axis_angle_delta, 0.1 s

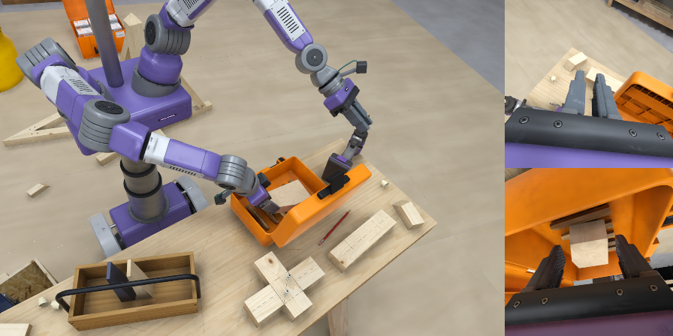R 571 194 82, 7 56 -82, -99 12 0, 74. L 625 444 303, 76 35 -54, 41 -91 0, 16. Camera 967 -234 905, -48 43 -77, 58 81 9

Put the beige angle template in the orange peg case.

right position: -0.9 -1.1 4.8; rotation: -0.37 0.85 0.37 0.2
left position: 0.0 0.0 0.0
